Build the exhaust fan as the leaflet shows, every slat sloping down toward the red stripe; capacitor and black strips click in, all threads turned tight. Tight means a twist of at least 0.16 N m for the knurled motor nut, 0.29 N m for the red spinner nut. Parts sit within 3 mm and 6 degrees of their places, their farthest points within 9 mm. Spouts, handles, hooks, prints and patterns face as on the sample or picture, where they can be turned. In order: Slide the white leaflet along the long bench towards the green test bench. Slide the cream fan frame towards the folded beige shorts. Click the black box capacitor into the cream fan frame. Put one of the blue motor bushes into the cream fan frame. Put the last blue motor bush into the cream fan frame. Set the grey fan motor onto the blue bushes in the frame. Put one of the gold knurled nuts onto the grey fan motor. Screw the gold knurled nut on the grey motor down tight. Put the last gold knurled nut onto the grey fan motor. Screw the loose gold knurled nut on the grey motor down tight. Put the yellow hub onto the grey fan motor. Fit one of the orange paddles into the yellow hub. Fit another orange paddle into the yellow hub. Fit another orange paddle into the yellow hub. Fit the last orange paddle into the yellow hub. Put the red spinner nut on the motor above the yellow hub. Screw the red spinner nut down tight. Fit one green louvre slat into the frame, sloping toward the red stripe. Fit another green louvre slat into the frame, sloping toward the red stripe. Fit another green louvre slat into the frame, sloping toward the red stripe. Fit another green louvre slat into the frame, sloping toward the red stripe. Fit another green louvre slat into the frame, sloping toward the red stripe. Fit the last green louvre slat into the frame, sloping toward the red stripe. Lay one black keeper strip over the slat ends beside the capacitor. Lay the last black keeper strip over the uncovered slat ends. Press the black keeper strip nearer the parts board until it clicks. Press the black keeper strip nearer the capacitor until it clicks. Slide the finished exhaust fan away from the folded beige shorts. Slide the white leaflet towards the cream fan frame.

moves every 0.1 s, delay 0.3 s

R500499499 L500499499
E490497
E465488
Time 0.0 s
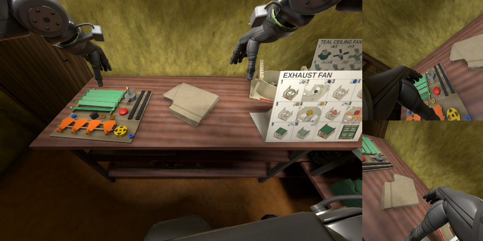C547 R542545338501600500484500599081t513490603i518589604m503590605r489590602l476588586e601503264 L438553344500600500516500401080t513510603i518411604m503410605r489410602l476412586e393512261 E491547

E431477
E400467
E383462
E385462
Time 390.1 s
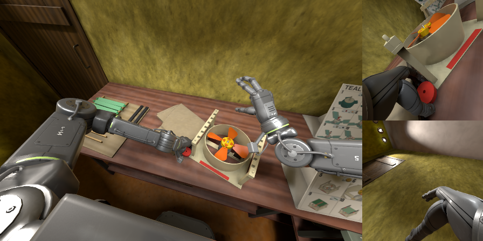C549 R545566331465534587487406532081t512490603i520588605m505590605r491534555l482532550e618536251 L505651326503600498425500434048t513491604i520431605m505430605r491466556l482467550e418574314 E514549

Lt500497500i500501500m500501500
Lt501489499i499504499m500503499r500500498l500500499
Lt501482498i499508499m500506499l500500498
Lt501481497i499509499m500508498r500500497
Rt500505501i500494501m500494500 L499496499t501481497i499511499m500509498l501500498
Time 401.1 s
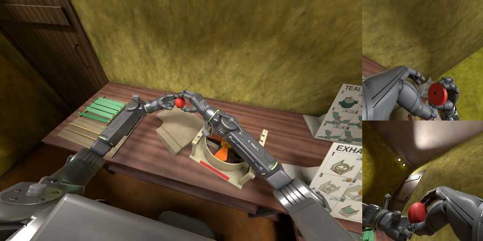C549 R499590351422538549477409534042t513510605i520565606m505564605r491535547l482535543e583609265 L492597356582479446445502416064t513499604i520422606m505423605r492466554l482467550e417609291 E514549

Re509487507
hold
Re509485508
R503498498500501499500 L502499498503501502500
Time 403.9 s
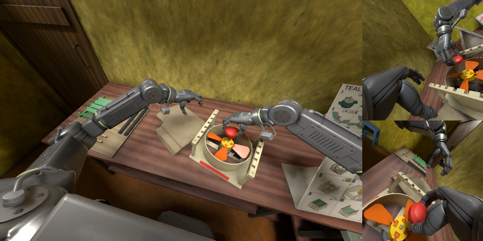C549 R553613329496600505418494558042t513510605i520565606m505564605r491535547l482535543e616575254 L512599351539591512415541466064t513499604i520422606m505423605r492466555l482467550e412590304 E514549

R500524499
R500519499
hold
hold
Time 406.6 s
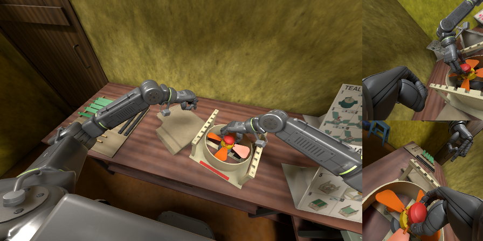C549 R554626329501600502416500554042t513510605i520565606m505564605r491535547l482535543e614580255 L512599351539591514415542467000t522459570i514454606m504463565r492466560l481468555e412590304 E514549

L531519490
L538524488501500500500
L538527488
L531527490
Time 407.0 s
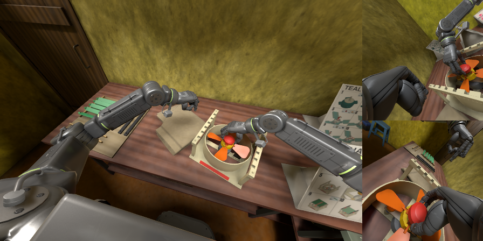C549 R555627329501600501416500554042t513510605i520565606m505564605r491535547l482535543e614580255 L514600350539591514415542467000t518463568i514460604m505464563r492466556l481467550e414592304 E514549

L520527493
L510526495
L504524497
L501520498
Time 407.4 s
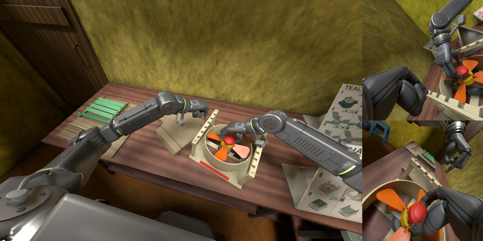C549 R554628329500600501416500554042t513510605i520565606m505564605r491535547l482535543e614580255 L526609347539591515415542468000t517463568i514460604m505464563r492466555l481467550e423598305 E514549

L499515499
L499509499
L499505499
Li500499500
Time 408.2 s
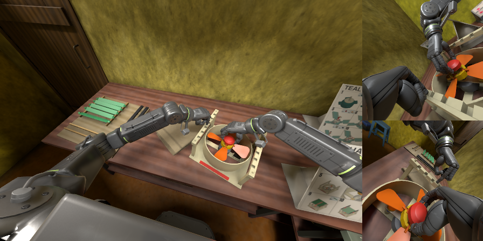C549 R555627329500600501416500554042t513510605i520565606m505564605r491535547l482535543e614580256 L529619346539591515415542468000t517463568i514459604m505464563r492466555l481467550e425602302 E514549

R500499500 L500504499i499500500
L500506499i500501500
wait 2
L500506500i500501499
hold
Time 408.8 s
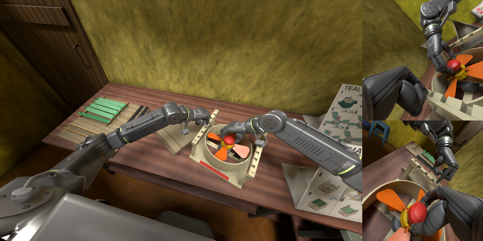C549 R555627330501600501416500554042t513510605i520565606m505564605r491535547l482535543e614580256 L529620346540590515415543468000t517463568i514459605m505464563r492466555l481467550e425602302 E514549

hold
Li500499500
R500500500499500500500 Li500499500
L500508499
R500502501499501501500 L500509499
R500504501
R500506500
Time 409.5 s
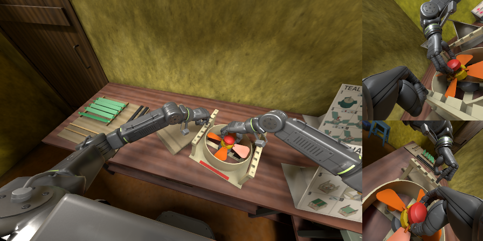C549 R555627330500600500416500554042t513510605i520565606m505564605r491535547l482535543e614580256 L529620346540590515416543468000t517463568i515460604m505464563r492466555l481467550e425602303 E514549

R500507500500500500500 Li500499500
R500506500 L500510500
R500504500
R500502500
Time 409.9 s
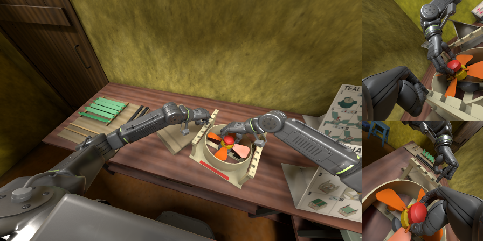C549 R555629330500600499416500554042t513510605i520565606m505564605r491535547l482535543e614581257 L529620346540590516416543468000t517463568i514460605m505464563r492466555l481467550e425603303 E514549

hold
R500500500
Li500499500
hold
hold
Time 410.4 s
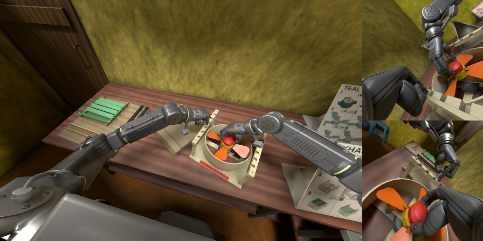C549 R555630330500600500416500554042t513510605i520565606m505564605r491535547l482535543e613581257 L529620347540590516416543468000t517463568i514459605m505464563r492466555l481467550e425603303 E514549

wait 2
R500500500500518500500
R500501500500536500500
R500500499500551500500
R501500499500556500500
R501500499500558501500
R500500500500558500500 Li500501500
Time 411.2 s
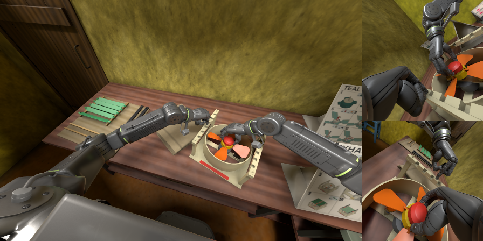C549 R555630330500600499421501561042t513510605i520565606m505564605r491535547l482535543e614581255 L529620347541590515416543468000t517463568i514459605m505464563r492466555l481467550e425603303 E514549

R500500499501555500500e484517513
R499500499501552500500t504515498r500501500e485501524
R497500499500547500500e490463541 Li500503499
R496500499500544500500e488427556 Li500504498
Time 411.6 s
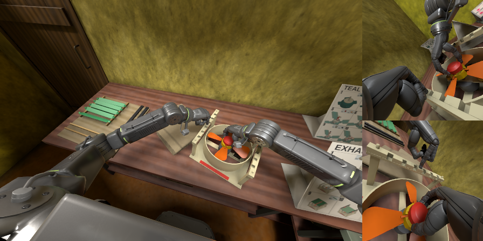C549 R555630330500600499471501596042t512511604i520565606m505565605r491535547l482535543e613585254 L529620347541590515416543468000t517463568i514458605m505464563r492466555l481467550e425603303 E514549

R498501499499541499500e479406562 Li501504498
R502500499499534499500t504507499i500495499m500495499e473418551
R504500499499523498500t502499500i500499500m500499500e477442533 Li500504498
Rt502498500i500501500e484468518
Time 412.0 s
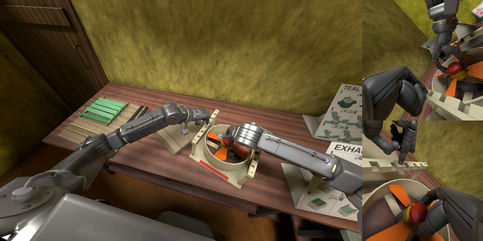C549 R554630330498600500532500595042t510511604i520565606m505566605r491536547l482535543e609578265 L529620347540590516416543468000t517463568i514458605m505464563r492466555l481467550e424603303 E514549

R502500500t501498500i500501500m500501500
Rt501498500i500502500m500502500e494488505 Li501506498
Rt500497500i500502500m500502500 Li501507498
Rt501496500i500506500m500505500r500498502l500499503e495490504 Li501507498
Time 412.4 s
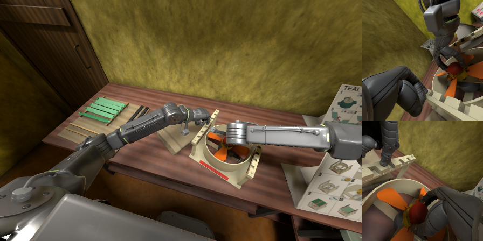C549 R555630330499600501559500581045t510509604i520567606m505567605r491536547l482535543e603557277 L529620346541590515416544468000t517463568i514456605m505464563r492466555l481467550e425603303 E514549

Rt501498500r500498503 Li501507498
Ri500503500r500499505l501498503
Rl501499504
Rr500500502 Li501509497
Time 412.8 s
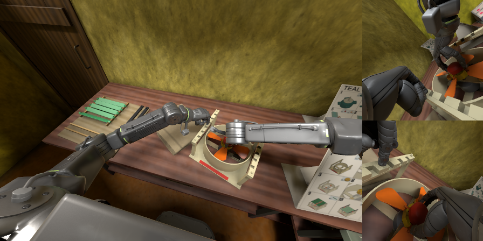C549 R555630330500600500560500580051t511506604i520570606m505570605r491535548l482535544e602554279 L529620347541590516416544468000t517463568i514457605m505464563r492466555l481467550e425603303 E514549

Rr500500502 Li502510496
Rl500500502
Rr500500502 Li502510496
hold
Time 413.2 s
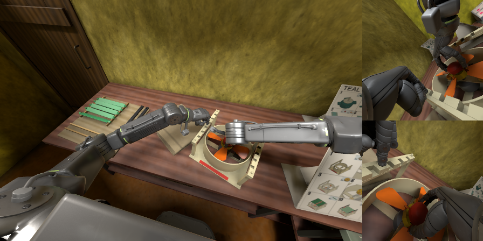C549 R555630330500600500560500580055t512506604i520573606m505573605r491534553l482533549e601553279 L529620347541590516416544468000t517463568i514457605m505464563r492466555l481467550e425603303 E514549

R500500501r500500501 L500510499
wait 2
Li501511496
hold
Li502512495
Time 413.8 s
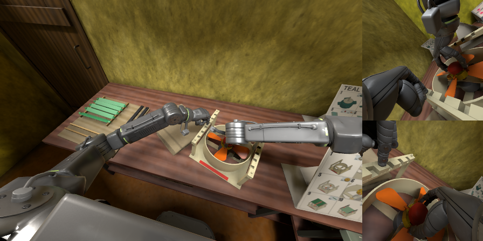C549 R555630330500600500560500580055t512506604i520573606m505573605r492534555l482533550e601553279 L529620347541590516416544468000t517463568i515457605m505464563r492466555l481467550e425603303 E514549

R500501500501499500500t501498501i500502500m500503500 Li502511496
R500500500502492499500e502492498 Li502511495
R499499500503483498500 Li502512495
R499498500504471498500
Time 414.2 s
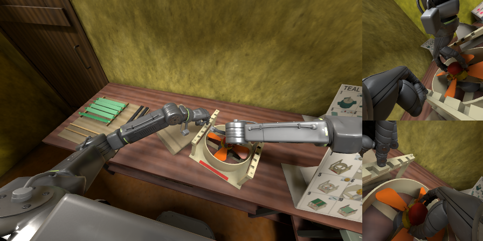C549 R555630330500600500560500580055t512505604i520573606m505573605r492534555l482533550e601553279 L529620346541590516416544468000t517463568i514458605m505464563r492466555l481467550e425603303 E514549

R499498500505461498500 Li502513495
R499498500506456498500e528505471
R500497499507456499500
R500497500507463500500 Li502511495
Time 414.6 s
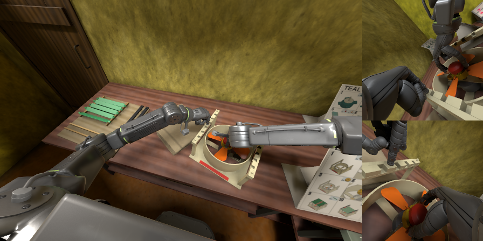C549 R555630330501600503542496591059t513503605i520575606m505575605r492534555l482533550e603550277 L529620347541590516416544468000t517463568i517459605m505464563r492466555l481467550e425603302 E514549

R499498501505472500500 Li502511495
R492499505503483500500 Li502511495
R485500511
R482500516 Li502510496
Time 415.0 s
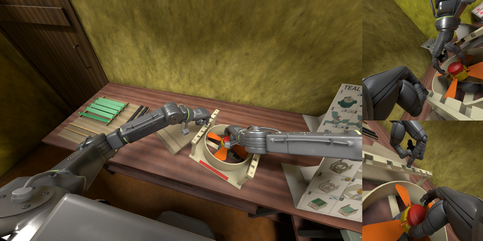C549 R554629330499599511497489599059t513503605i520575606m505575605r492534555l482533550e611551269 L529619347541590515416543468000t517463568i515462604m505464563r492466555l481467550e425603303 E514549

R484500519t500503500
R489500520t500506500 Li502509496
R494500521t498509500
R501500520t495511500
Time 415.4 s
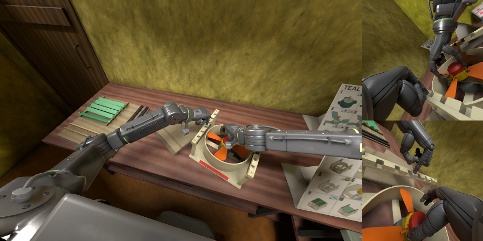C549 R551628333498599512486488598064t513498604i520575606m505575605r492534555l482533550e610551269 L529619347541590516416543468000t517463568i515461604m505464563r492466555l481467550e425603303 E514549

R507500519t493510500
R513500515t491507500
R517500511t490503500
R519500505t490499500
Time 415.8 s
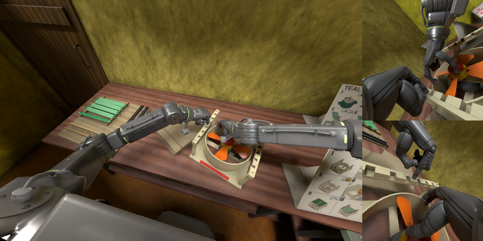C549 R549628340498599512487488598059t519504604i520575606m505575605r492534555l482533550e607551273 L529619347541590516416544468000t517463568i516459605m505464563r492466555l481467550e426602303 E514549

R520501500t492495500 Li500512495
R518502494t494491500e510497489
R516502489t497489500e510498488 Li500512495
R511501484t500488499e510498488 Li498510496
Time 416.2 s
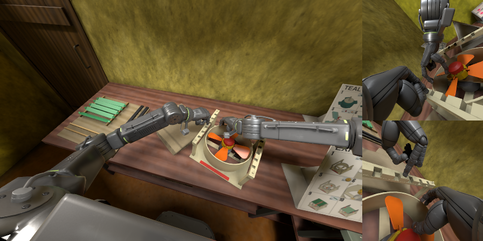C549 R553628343498599512487488598049t512513604i520575606m505575605r492534555l482533550e607550273 L529619346541590515416544468000t517463568i516459605m505464563r492466555l481467550e425602303 E514549

R506501482t503487499 Li500510495
R500501482t506488499 Li503510495
R494501482t509490500 Li500508497
R488500485t511494501 Li502508496
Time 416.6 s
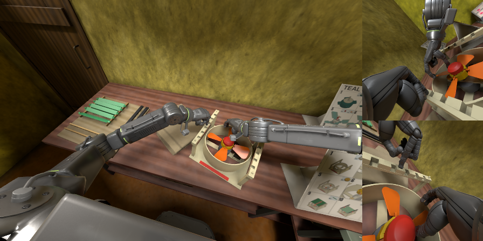C549 R558629340498599512486488598054t504508604i520575606m505575605r492534555l482533550e610550270 L529620347541590515416543468000t517463568i516461604m505464563r492466555l481467550e425603303 E514549

R484500489t511499501
R482501495t511503501 Li502508496
R480501500t510506501 Li501507496
R481501506t507508501 Li501506497
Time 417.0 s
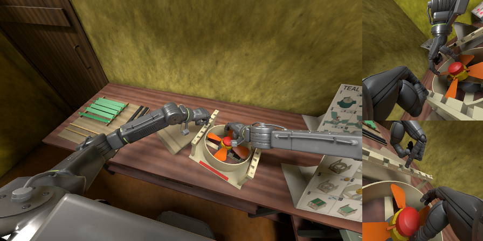C548 R557629335498599512486488598067t508495603i520575606m505575605r492534555l482533550e612551267 L529620347540590515416543468000t517464568i515462604m505464563r492466555l481467550e425603303 E514549

R483501512t503510501
R489501516t499510500 Li500506498
R494500518t497510500e488498513
R500500519t495509500e493497508 Li501507497
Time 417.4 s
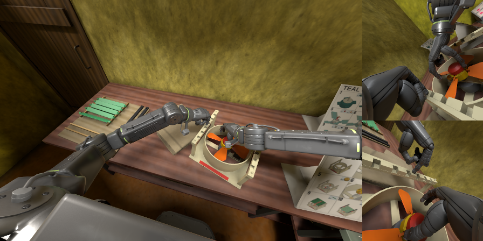C548 R551629335498599512486488598066t519497604i520575606m505575605r492534555l482533550e611552270 L529620347541590516416543468000t517463568i515461604m505464563r492466555l481467550e425603303 E514549

R506500518t493507500e494497506
R511500515t491504500e499497501
R516500512t490501500e503497497
R518500506t490497500e505497494
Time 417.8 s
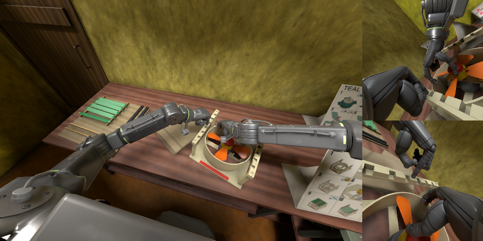C549 R549629340498599512486488598057t521506604i520575606m505575605r492534555l482533550e607552274 L529620347541590515416543468000t517463568i514460604m505464563r492466555l481467550e425603303 E514549

R520501501t491494500e508498491
R518502494t493491500e510499489 Li501508497
R516502489t496489500e511499487
R512502485t499487500
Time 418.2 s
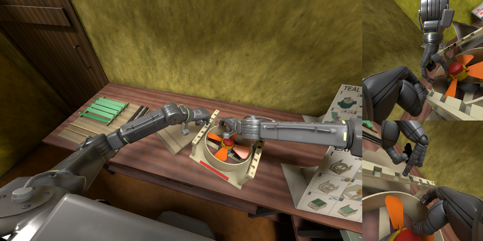C549 R553629343498599512486488598050t514513604i520575606m505575605r492534555l482533550e607551273 L529620346541590515416544468000t517463568i514460604m505464563r492466555l481467550e425603303 E514549

R506502482t503487500
R500501481t506487500
R494501482t509490500
R489501484t511494501
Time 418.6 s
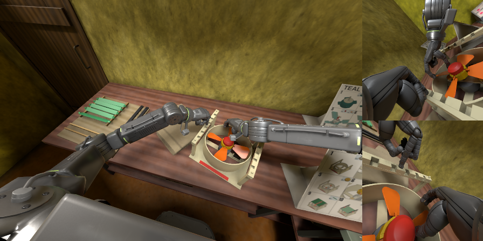C549 R558629340498599512486488598055t504508604i520575606m505575605r492534555l482533550e610550270 L529619346541590515416543468000t517463568i515461604m505464563r492466555l481467550e425602303 E514549

R485501489t511499501 Li500506498
R482501494t510503501
R481501499t508507501 Li500505498
R482501506t506509501
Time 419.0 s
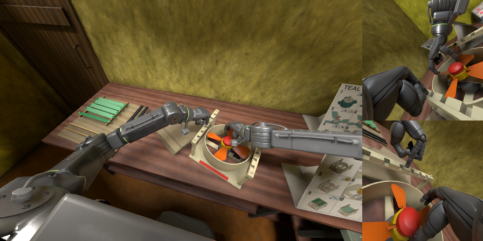C549 R557628335498599512486488598069t508494603i520575606m505575605r492534555l482533550e612551267 L529619347540590516416543468000t517463568i515462604m505464563r492466555l481467550e425602303 E514549

R484501511t503510501
R489501515t499511501e487499515 Li500505498
R494500518t497511501
R500500519t495510500 Li499505498
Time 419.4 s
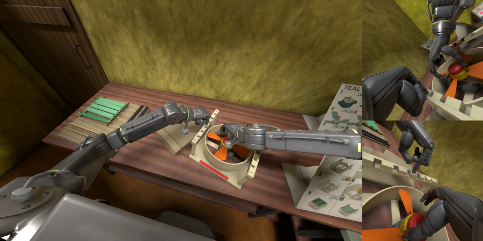C549 R552629334498599512486488598067t518496604i520575606m505575605r492534555l482533550e611552269 L529619347540590516416543468000t517463568i515461604m505464563r492466555l481467550e425602303 E514549

R506500518t493508500
R511500515t491505500 Li499504498
R516500511t490501500
R518500506t490498500
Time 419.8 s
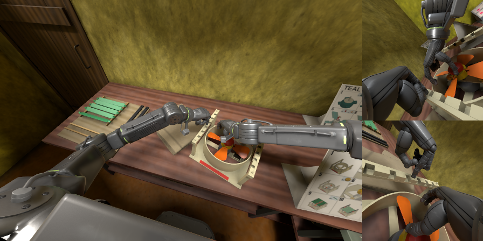C549 R549629339498599512486488598058t521505605i520575606m505575605r492534555l482533550e607552274 L529620347541590515416543468000t517463568i514461604m505464563r492466555l481467550e425603303 E514549

R520501501t491494500
R518502494t493491499
R516502489t496488499
R511502485t499487499e511498487
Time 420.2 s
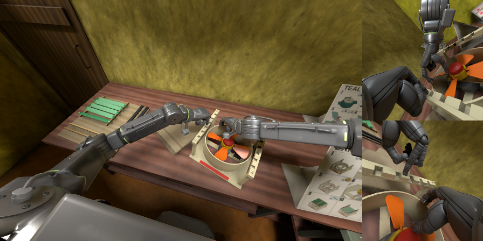C549 R553629343498599512486488598048t512514604i520575606m505575605r492534555l482533550e607551273 L529620346541590515416543468000t517463568i514461604m505464563r492466555l481467550e425603303 E514549

R506501482t503486500
R500501481t506487500
R496501481t509491500 Li499502499
R495501480t511494501
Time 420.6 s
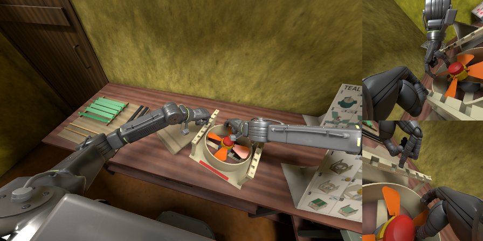C549 R558629340498599512486488598055t504508603i520575606m505575605r492534555l482533550e610551269 L529620346541590515416543468000t517464568i515461604m505464563r492466555l481467550e425603303 E514549

R498501481t511499501
R500501486t509502501 Li498501499
Rt503505501 Li498501499
Rt498506501 Li498500499
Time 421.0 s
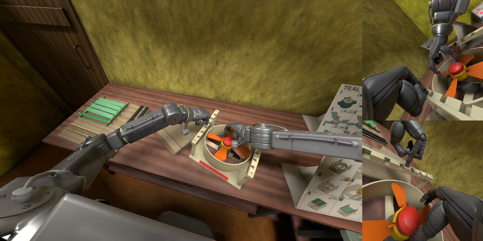C549 R558629335498599512486488598066t508496603i520575606m505575605r492534555l482533550e613552266 L529620347540590515416543468000t517464568i515461604m505464563r492466555l481467550e425603303 E514549

Rt497505500
Li497499500
hold
Li497498500
